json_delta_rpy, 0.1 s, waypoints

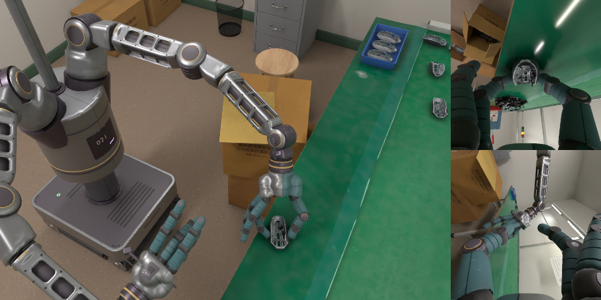R 817 -264 207, 16 99 5, 14 -7 99, 61, tips 0 -46 232, 37 161 210, 0 44 235, -37 164 206. L 1022 -49 30, 27 -49 -83, 90 43 3, 58, tips 0 46 232, 37 -124 232, 0 -40 233, -37 -124 232. Camera 1191 -706 1254, -33 56 -76, 87 48 -2

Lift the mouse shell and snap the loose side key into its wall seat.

{"right": {"position": {"x": -0.3, "y": 0.1, "z": -0.6}, "thumb": {"thumb_x": 0.0, "thumb_y": -0.3, "thumb_z": -0.1}, "index": {"index_x": 0.0, "index_y": 4.0, "index_z": -3.9}, "middle": {"middle_x": 0.0, "middle_y": 0.1, "middle_z": -0.1}, "ring": {"ring_x": 0.0, "ring_y": -1.1, "ring_z": 0.9}}, "left": {"position": {"x": -0.8, "y": 0.0, "z": -1.8}, "rotation": {"roll": 0.3, "pitch": 0.1, "yaw": -0.6}, "grip": 0.19, "thumb": {"thumb_x": 0.0, "thumb_y": -3.0, "thumb_z": -1.0}, "index": {"index_x": 0.0, "index_y": -0.7, "index_z": 0.1}, "middle": {"middle_x": 0.0, "middle_y": 6.0, "middle_z": -1.0}}}
